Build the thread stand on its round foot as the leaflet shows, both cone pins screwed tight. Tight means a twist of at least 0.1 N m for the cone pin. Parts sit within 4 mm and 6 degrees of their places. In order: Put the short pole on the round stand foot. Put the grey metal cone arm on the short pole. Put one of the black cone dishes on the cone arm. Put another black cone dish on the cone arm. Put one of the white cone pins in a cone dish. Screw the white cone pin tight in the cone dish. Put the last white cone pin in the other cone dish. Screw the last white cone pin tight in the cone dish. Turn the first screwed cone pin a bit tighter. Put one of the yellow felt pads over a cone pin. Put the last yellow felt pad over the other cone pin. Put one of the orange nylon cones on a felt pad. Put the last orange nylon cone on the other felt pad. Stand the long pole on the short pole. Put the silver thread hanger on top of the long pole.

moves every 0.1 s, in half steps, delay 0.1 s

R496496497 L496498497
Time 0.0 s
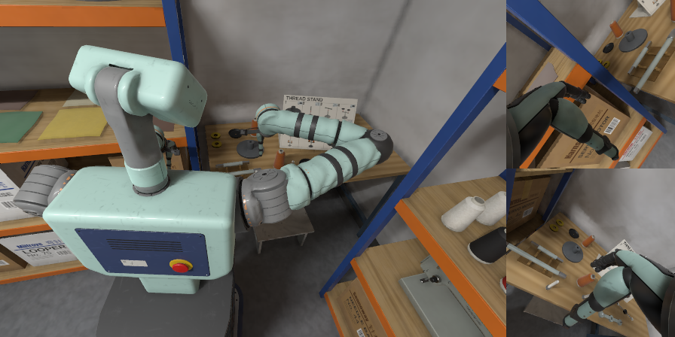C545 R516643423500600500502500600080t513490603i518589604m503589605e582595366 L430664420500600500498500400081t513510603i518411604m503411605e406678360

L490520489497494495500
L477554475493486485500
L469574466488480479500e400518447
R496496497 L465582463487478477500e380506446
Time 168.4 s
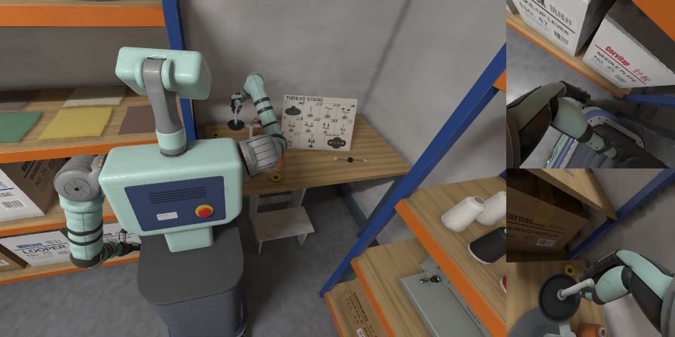C545 R488661510500600499431501572003t511530604i521546606m506545605e535660445 L383790392587543525550419468081t513510603i518411604m503411605e378692336

R499498498500608500500e468506506
R499498498500608500500
R499496498499606498500e413510512
R500494500499602498500e368520502
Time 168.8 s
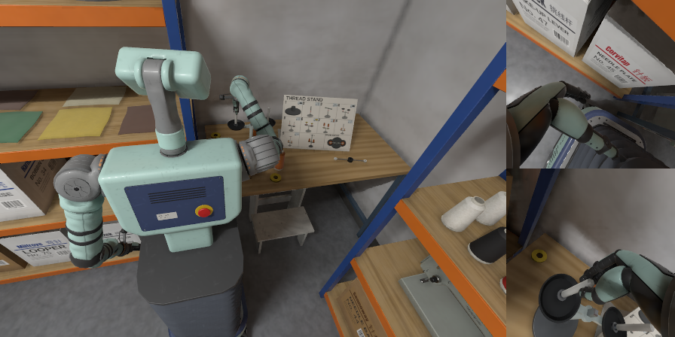C545 R488661510499600500507500600004t511529604i521547606m505545605e528662445 L383790392587543525550419468081t513510603i518411604m503411605e378692336

R499494503502602499500
R497498499499604498500
R496500491496588495500
R495500489497548493500
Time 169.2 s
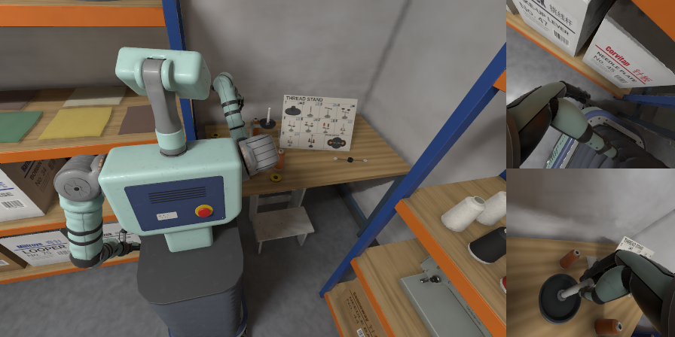C545 R489661511497600501576502565004t512529605i521547606m505544605e495665443 L383790392587543525550419468081t513510603i518411604m503411605e378692336

hold
Rt505509498i498493498m500498499
R502498499
hold
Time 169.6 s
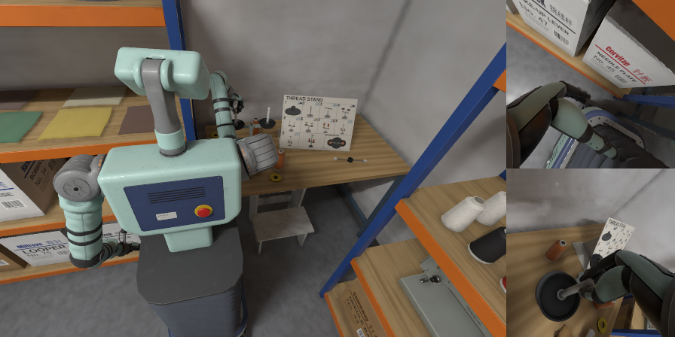C545 R488661510500600501588500547004t512529605i521547606m505544605e486662442 L383790392587543525550419468081t513510603i518411604m503411605e378692336

R499498498t504508497m499499499
R501498497498470501500t501504499i499496499m500499500e518514496
R502498499500426500500t499500500i500499500m501500500
R504496498503400501500t499499500i500501500m500501500
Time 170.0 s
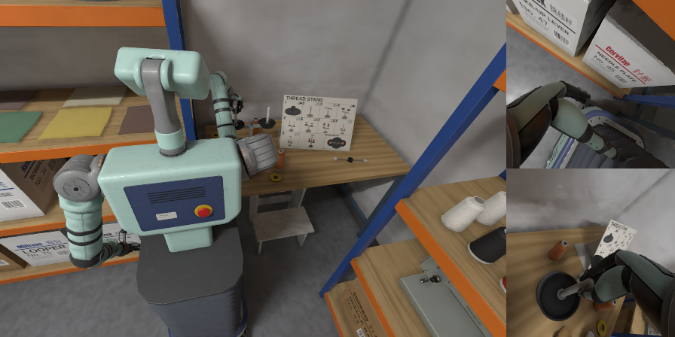C545 R488661510500600500583500555005t513529605i521548607m505545605e487663442 L383790392587543525549419468081t513510603i518411604m503411605e378692336

R505496497501392502500t499499500i500501500m500502500e621526508
R504496498498390501500t500498500i499502499m500503500
R501498497498390501500t500497500i499503499m500504500
R501496497499392503500t500493499i499509499m500510500
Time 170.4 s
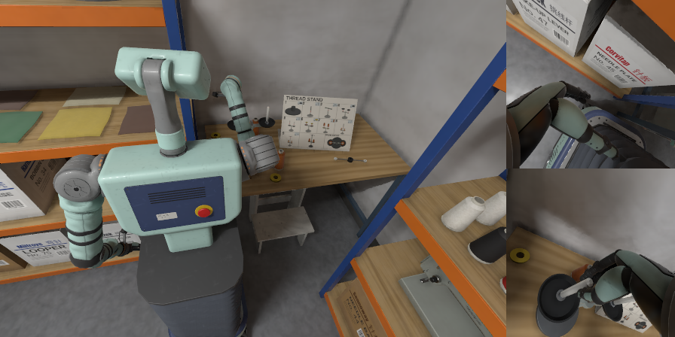C545 R488661510501600500519500598009t512527605i521550607m506546605e511669442 L383790392587543525550419468081t513510603i518411604m503411605e378692336

R502496499499390503500t500495499i500507499
R502496499499390503500t500498499i500504499
R504496498499392503500e519470518
R502494499499392503500t500501500i500499500
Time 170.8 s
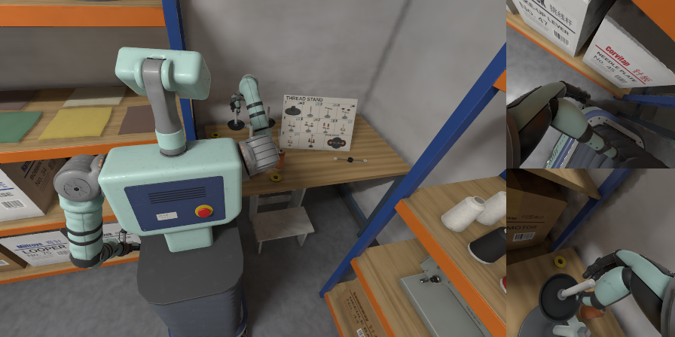C545 R488661510501600500440501580022t512522604i520557605m506556605e526665444 L383790392587543525550419468081t513510603i518411604m503411605e378692336

R500494500499392503500e495448536
R501496497501392502500
R499496498501392502500e502416541
R502494499501422502500
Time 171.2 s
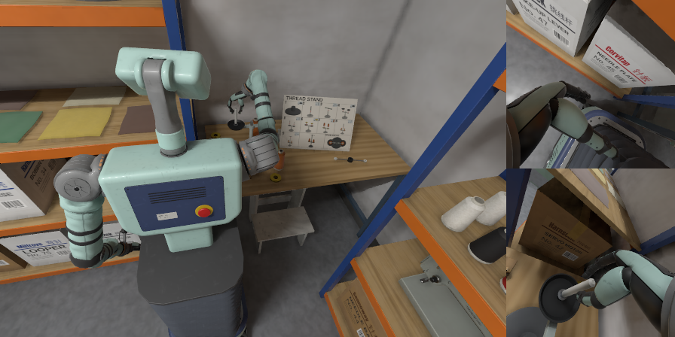C545 R488661510501600500400501509021t512522604i520556605m506556605e526654451 L383790392587543525550419468081t513510603i518411604m503411605e378692336

R504494498501468502500e504464514
hold
R500496496500500500500
R501496497t500504500i500495500m500495500
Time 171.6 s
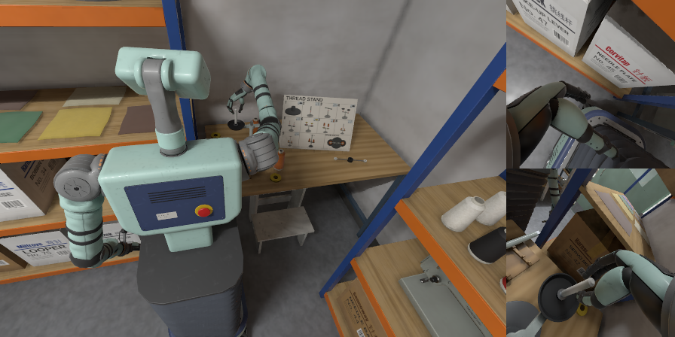C545 R488661510500600500404500474021t512522604i520556605m506556605e527644455 L383790392587543525550419468081t513510603i518411604m503411605e378692336

hold
Rt500504500i500495500m500495500
Rt500504500i500495500m500495500
Rt500504500i500495500m500495500
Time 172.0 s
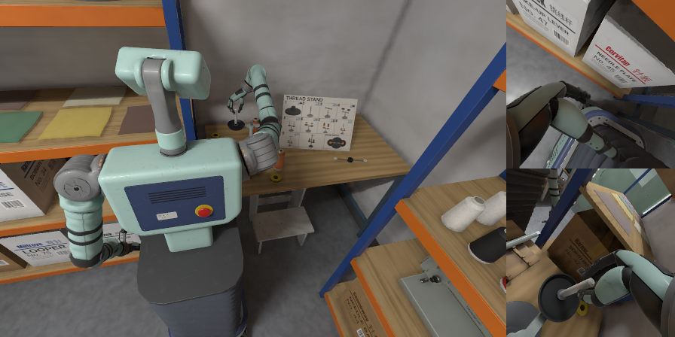C545 R488661510500600500403500474013t513526604i520551605m506552605e527644455 L383790392587543525550419468081t513510603i518411604m503411605e378692336

Rt500504500i500494500m500495500
Rt500499500i499500500m500495500
Rt500503499i499498499m500499499
R501498497t501508497i499496498m499498498
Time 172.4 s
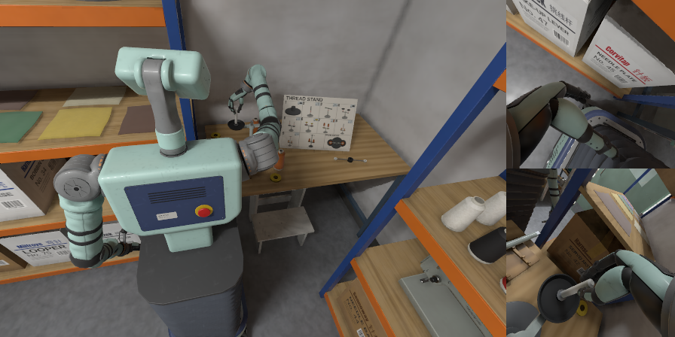C545 R488661510500600500403500474008t512527605i520548606m506547606e527644455 L383790392587543525550419468081t513510603i518411604m503411605e378692336

Rt501509497
R501498497500528500500m500497499
R501498497500574500500t501507498i499495498
R501496497500600500500t501508498e529566462
R503496496500606500500t502509498m499496498
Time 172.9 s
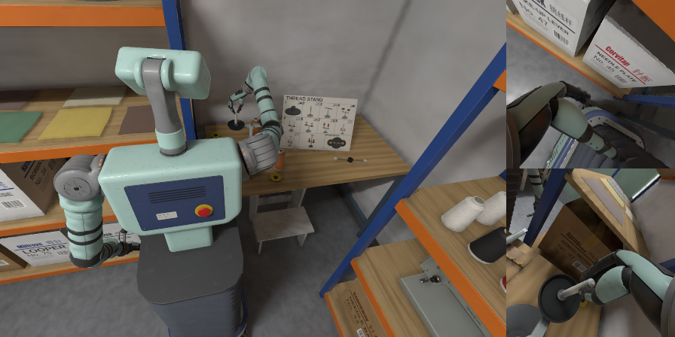C545 R488661510500600500400500500005t512529604i520548605m506547605e530650452 L383790392587543525550419468081t513510603i518411604m503411605e378692336

R501498497500608500500t503510497i499495498m499495497e517548466
R499498498501608502500t503510497
R499496498501608502500i498494498e501522484
R499496498500608500500
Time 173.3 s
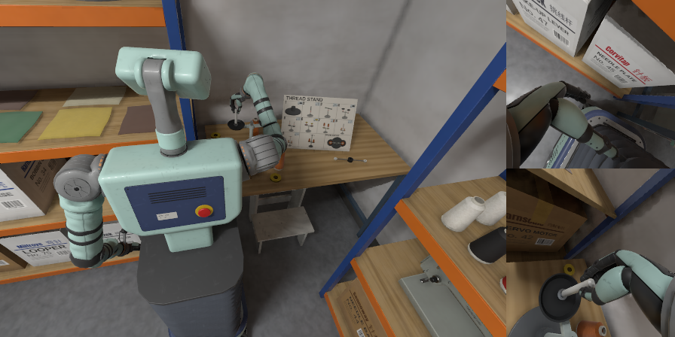C545 R488661510500600500433500574004t512530604i521547605m505546605e535660444 L383790392587543525550419468081t513510603i518411604m503411605e378692336

R498498496500608500500e466506507
R498498496500608500500
R499496498499606498500e408512512
R499494503499602498500e363520500
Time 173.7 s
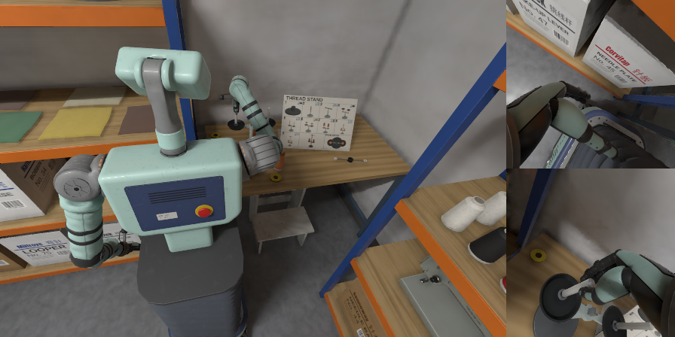C545 R488661510499600500509500600004t512530604i520548605m505546604e528662445 L383790392587543525550419468081t513510603i518411604m503411605e378692336

R499494503502600499500e317516481
R498498496499604498500
R495502489496564495500t502505499i499496499m500498500e385480481
R497500493497478495500t500501500i500499500m500500501e493510490
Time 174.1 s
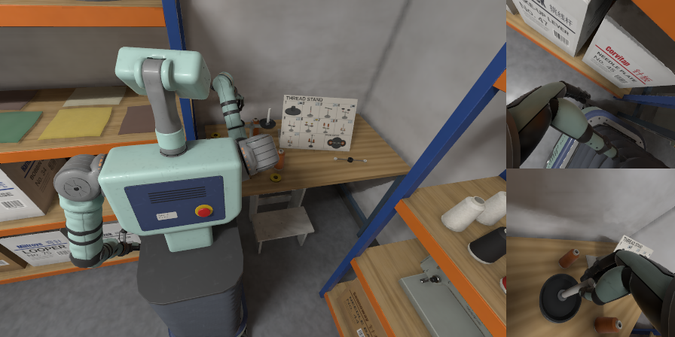C545 R489661511497600501577502563004t512530604i520548605m505546604e494664443 L383790392587543525550419468081t513510603i518411604m503411605e378692336

R503498496500414496500t500499500i500501500m500501500e575532500
R505498497501392497500t500498499i500501499m500502499e616528508
R501498497499388498500i500502499m500503499
R499498498499388498500t500498500i500502500m500503500
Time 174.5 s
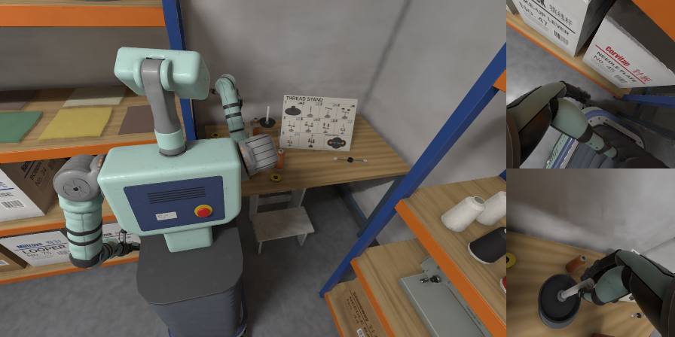C545 R488661510499600501544500590008t512528604i520550606m505547605e503668442 L383790392587543525550419468081t513510603i518411604m503411605e378692336

R499498498500388500500t500494500i500506500m500507500
R501498497498388501500t500495501m500506501
R501496497498388501500
R502496499499390503500t501499500e519472518
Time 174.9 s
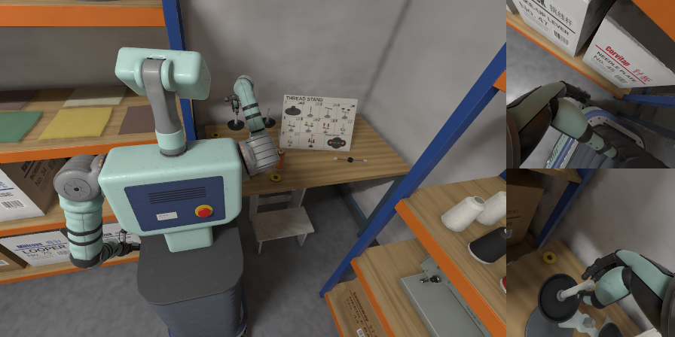C545 R488661510501600500463500593018t512523604i520554605m505554605e523667443 L383790392587543525550419468081t513510603i518411604m503411605e378692336

R502496499499390503500m501501500
R499496498499388503500e495450533
R499496498501390502500
R499496498501390502500e500418542
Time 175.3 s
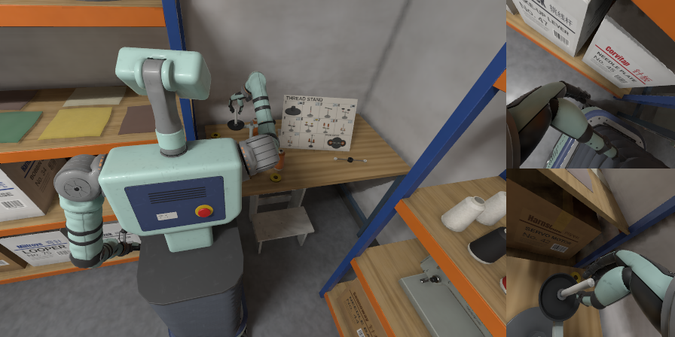C545 R488661510500600500406501534021t513522604i520556605m505555605e526659448 L383790392587543525550419468081t513510603i518411604m503411605e378692336

R501494497500412500500e507418534
R504494498500458500500
hold
hold
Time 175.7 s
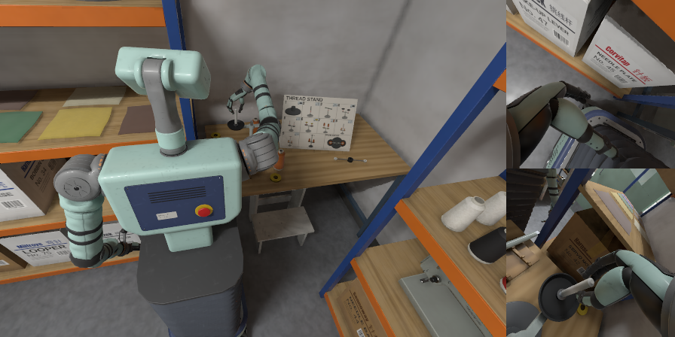C545 R488661510500600500404500474021t513522604i520556605m506556605e526644455 L383790392587543525550419468081t513510603i518411604m503411605e378692336

Rt500504500i500496500m500495500
hold
Ri500496500m500495500
Rt500503500i500495500m500495500
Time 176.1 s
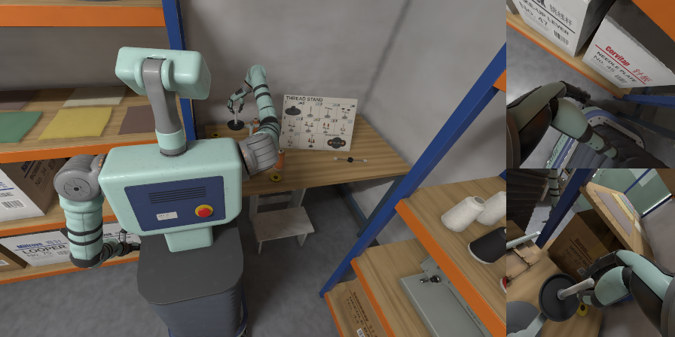C545 R488661510500600500403500474015t513525604i520553605m506552605e526644455 L383790392587543525550419468081t513510603i518411604m503411605e378692336

Rt500503500m500495500
Rt500503500i499495500m500495500
Rt500503500i499495500
Rt500502499i499499499m499499499
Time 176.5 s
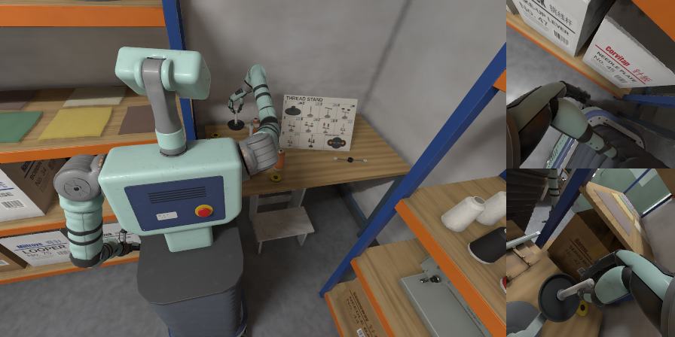C545 R488661510500600500403500474008t513527604i520549606m506547606e526644455 L383790392587543525550419468081t513510603i518411604m503411605e378692336

Rt500507498i499498498m499497498
Rt501511497i499496498m499496498
R501496497500520500500t501510497m500496498
R501496497500564500500i499494498m500495498
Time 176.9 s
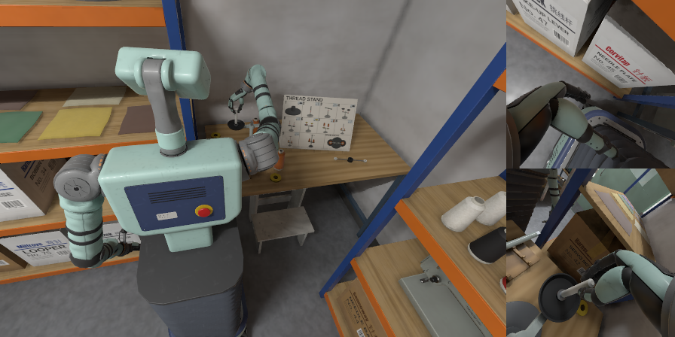C545 R488661510500600500403500474006t513529604i520548605m505546605e526644455 L383790392587543525550419468081t513510603i518411604m503411605e378692336

R501496497500596500500t501509497
R503496496501606502500e528564461
R501496497501608502500
R499498498500608500500e512538473
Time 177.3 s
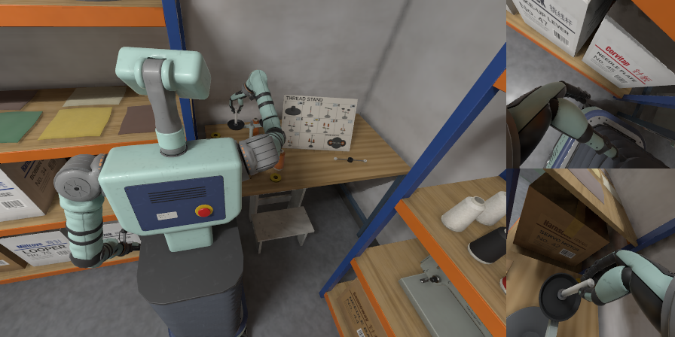C545 R488661510500600500407500536005t512529604i520548605m505546605e533656448 L383790392587543525550419468081t513510603i518411604m503411605e378692336

R499498498500608500500
R498498496500608500500e490514493
R498498496500608500500
R499498498500608500500e446506512
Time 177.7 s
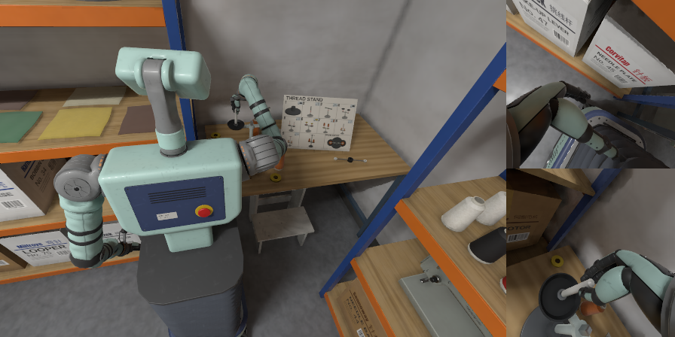C545 R488661510500600500464500593005t512529604i520548605m505546605e534662444 L383790392587543525550419468081t513510603i518411604m503411605e378692336

R500496500500606500500
R500496500499602498500e374518504
R498494501501600497500e320520482
R499496498499604498500
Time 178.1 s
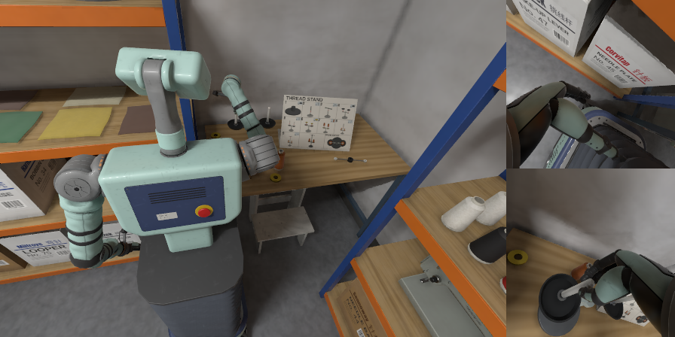C545 R489661511498600500543501590005t512529604i520548605m505546605e516665446 L383790392587543525550419468081t513510603i518411604m503411605e378692336

R496500491496594495500
R494500492497552495500
R497500495
R503498496498500496500t503509497
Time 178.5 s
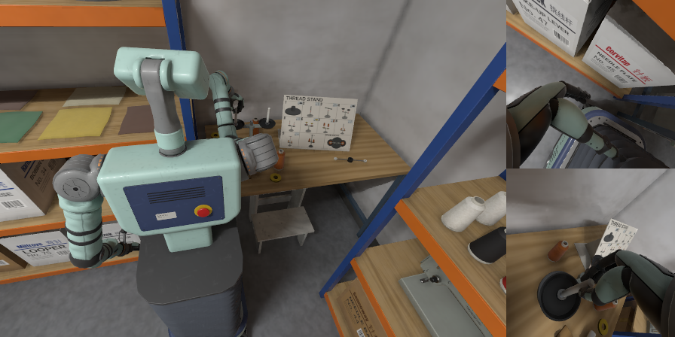C545 R488661510498600501588501548005t512529604i520548605m505546605e487662442 L383790392587543525549419468081t513510603i518411604m503411605e378692336

hold
hold
R499498498500454500500t502506498i499496499m500497498e534522497
R502498499500408500500t500501500i500499500m500499500
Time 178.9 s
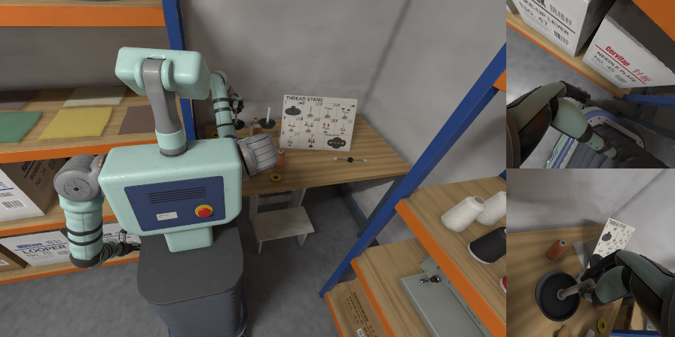C545 R488661510500600500588500548005t512529604i520548605m505546605e486662442 L383790392587543525550419468081t513510603i518411604m503411605e378692336

R504496498500392500500t499499500i500501500m500501500e613536505
R504496498501390502500t498499500m500502501
R504498498499390503500t499498500i500501499m500503500
R501496497498388501500t499498500i500502500m500504500
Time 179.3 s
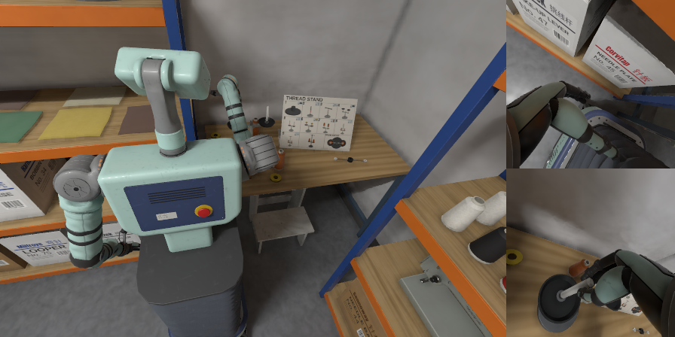C545 R488661510500600501532499595008t513527604i520550605m505546605e507669442 L383790392587543525550419468081t513510603i518411604m503411605e378692336

R501496497499390503500t500494500i500506500m500508500
R502496499499390503500m500508500
R502496499501390502500
R502494499502390504500t501500500e512468521
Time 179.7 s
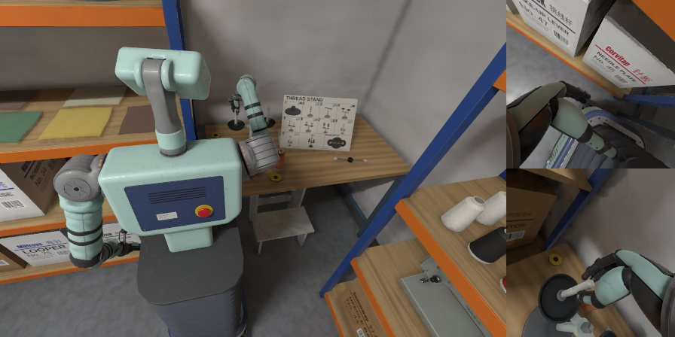C545 R488661510501600499451501587019t512523604i520554605m505554605e524666443 L383790392587543525550419468081t513510603i518411604m503411605e378692336

R501494497499390503500
R501496497499390503500t500501500e493442536
R499494498501392502500
R499494498501400502500e503414540
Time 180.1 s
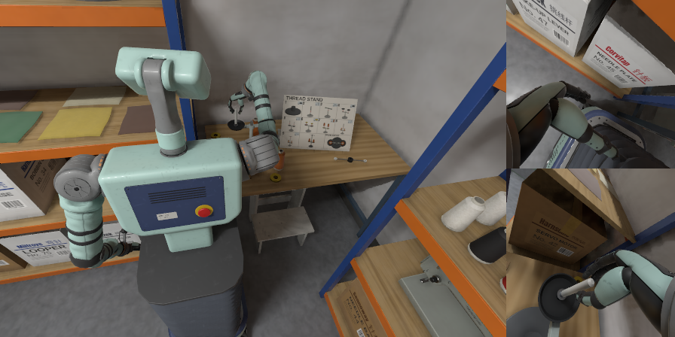C545 R488661510500600500402500521021t513522604i520556605m505556605e526657449 L383790392587543525550419468081t513510603i518411604m503411605e378692336

R502494499500440500500
R504494498500482500500
hold
Rt500502500i500498500m500497500
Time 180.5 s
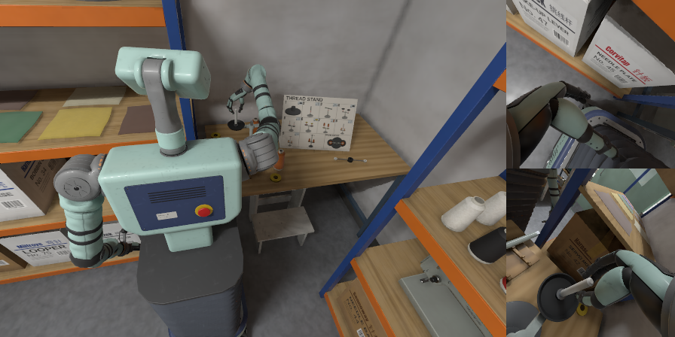C545 R488661510500600500403500474021t513522604i520556605m505556605e526645455 L383790392587543525550419468081t513510603i518411604m503411605e378692336

R501498497500500500500t500504500i500496500m500495500
Rt500504500i500496500m500495500
Rt500504500i500495500m500495500
Rt500504500i500495500m500495500
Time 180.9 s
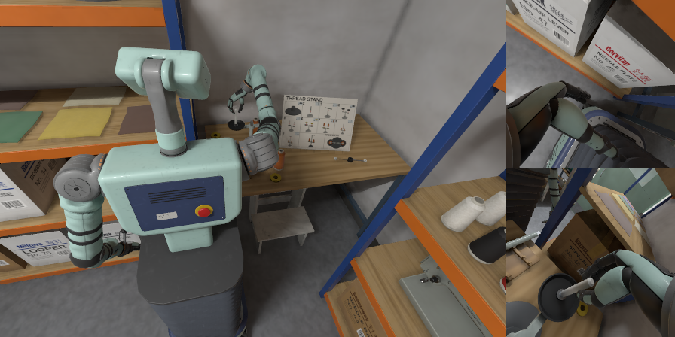C545 R488661510500600500404500474014t513525604i520552605m505552605e526645455 L383790392587543525550419468081t513510603i518411604m503411605e378692336

Ri500495500m500495500
Rt500504500i499500500m500495500
Rt500499500m500495500
R501498497500508500500t500501499i499497499m500499499
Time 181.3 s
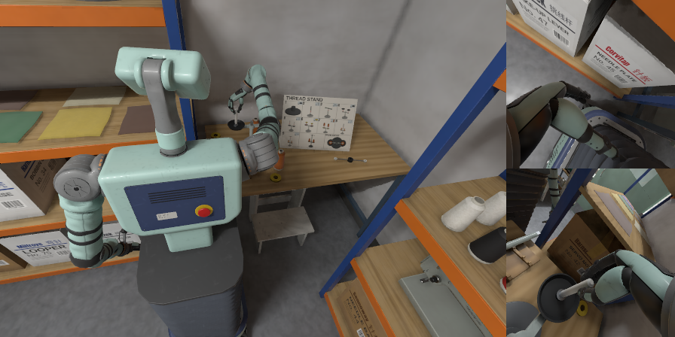C545 R488661510500600500404500474007t513528605i521549606m505547606e526645455 L383790392587543525550419468081t513510603i518411604m503411605e378692336

R501498497500546500500t501506498i499494498m500498498
R501498497500586500500t501509498m500498498
R503496496500604500500t501510497m500497498
R503496496501608502500t502510497i499495499m499496498e527554463
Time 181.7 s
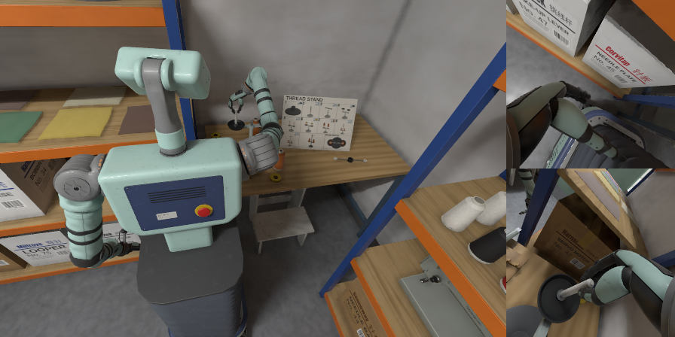C545 R488661510500600500400500508006t512528604i520548605m506546605e530652451 L383790392587543525550419468081t513510603i518411604m503411605e378692336

R501498497501608502500t503511497m499495498
R499498498500608500500t503510497i499494498e506530480
R499498498500608500500
R499496498500608500500e478508501
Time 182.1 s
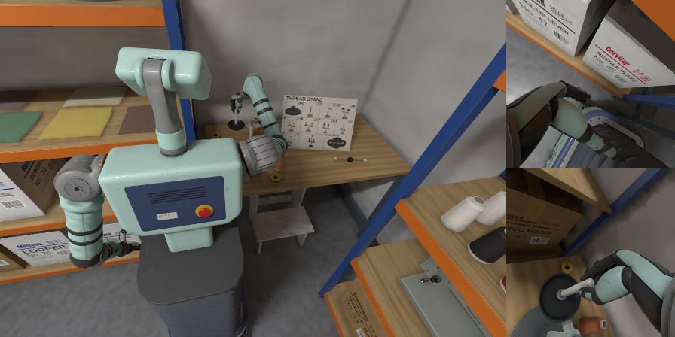C545 R488661510500600500439500579004t511530604i520548606m505545605e535661444 L383790392587543525550419468081t513510603i518411604m503411605e378692336

R499496498500608500500
R499498498500606500500e429506513
R499496498499604498500
R498494501499602498500e339522491
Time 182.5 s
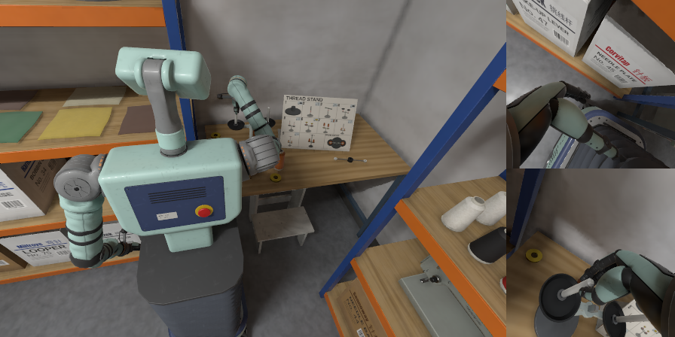C545 R488661510499600500516500599004t511530604i520548605m505545605e526663445 L383790392587543525550419468081t513510603i518411604m503411605e378692336

R498496501499604498500
R497500495496600497500t503508498m500498499
R496500491497536495500t501503499i499497499m500499499e424488484
R497500493499454494500t500499500i500501500m500501500
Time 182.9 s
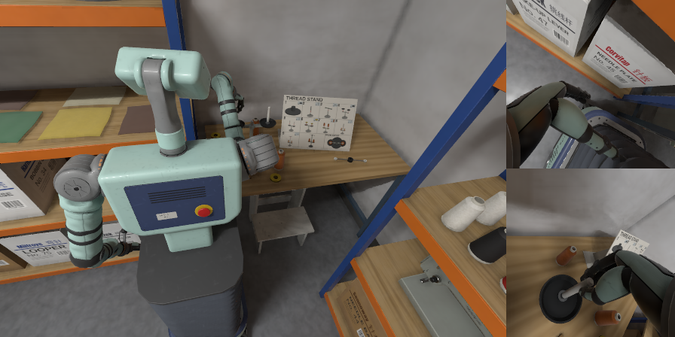C545 R489661511497600501581502558003t512530604i520549605m505544604e491663443 L383790392587543525550419468081t513510603i518411604m503411605e378692336

R503498496501410497500t500499500i500501500m500502500
R505496497501400497500t500498500i500501500m500502500e612522508
R502498499499400498500t500498500i500502500m500503501
R499498498498400501500t500496500i500504500m500505501
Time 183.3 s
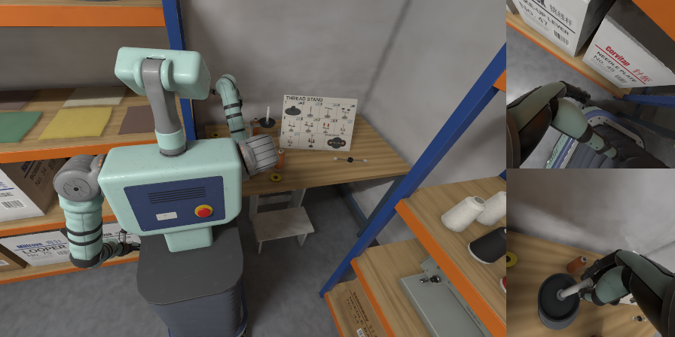C545 R488661510500600501542499591008t512528604i521551606m505546604e504668442 L383790392587543525550419468081t513510603i518411604m503411605e378692336

R499498498498398501500t501495500i500505499m500509500
R501498497498402501500
R504496498499434503500
hold
